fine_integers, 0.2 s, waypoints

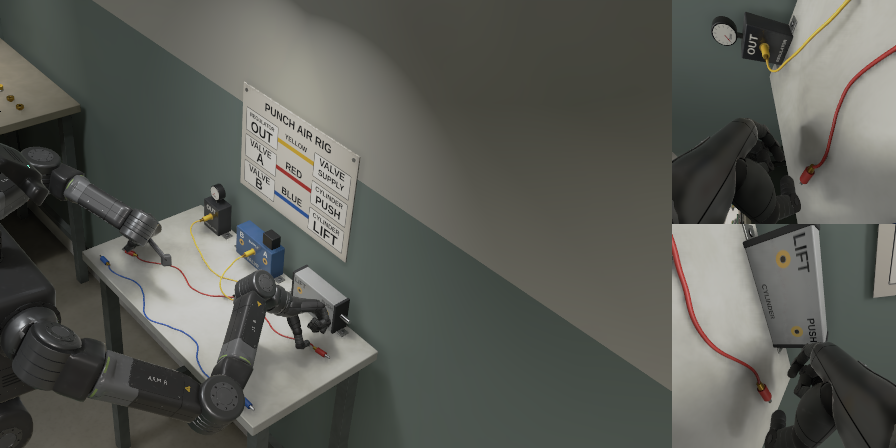R 646 -289 40, 12 -61 -79, 98 19 0, 27, tips 16 18 106, 16 77 107, 7 43 74, -10 40 66, -21 39 60. L 485 265 43, -22 58 -79, -94 -35 0, 10, tips 18 -29 106, 18 -65 108, 6 -43 74, -10 -40 66, -21 -39 60. Base. Camera -330 -1275 1400, 57 57 -59, 75 -65 10
64579,-28856,4030,16348,19838,-5622,2750,1631,1755,10634,1605,7675,10741,662,4335,7445,-983,4036,6633,-2127,3855,6002,48544,26504,4340,-21850,15170,7564,1042,1798,-2858,10593,1760,-6475,10794,631,-4325,7402,-951,-3975,6557,-2102,-3925,5965,0,0,0

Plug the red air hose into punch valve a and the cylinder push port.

64861,-28836,3230,16253,19857,-5640,2279,1731,2255,10634,1705,7175,10741,663,4336,7455,-989,4043,6634,-2108,3895,5964,48393,26635,3540,-21782,15289,7519,1046,1790,-2842,10595,1761,-6391,10772,629,-4328,7415,-952,-3974,6559,-2084,-3935,5969,-6,-1,1
